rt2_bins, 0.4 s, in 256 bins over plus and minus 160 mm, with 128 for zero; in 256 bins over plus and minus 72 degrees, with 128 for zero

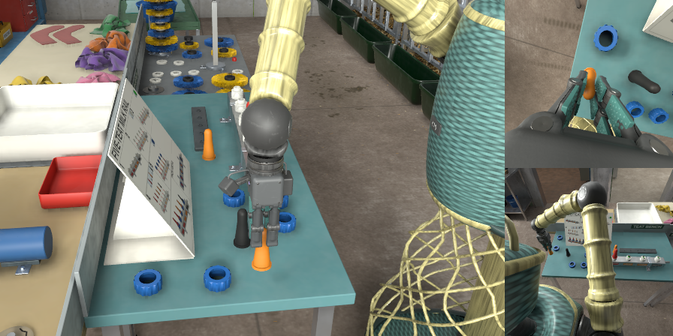R 603 282 129, 0 0 -100, 13 -99 0, 17. Base. Camera 638 1053 717, -1 -87 -50, -100 1 2

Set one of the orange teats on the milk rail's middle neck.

0 144 61 175 123 127 128 225 128 128 128
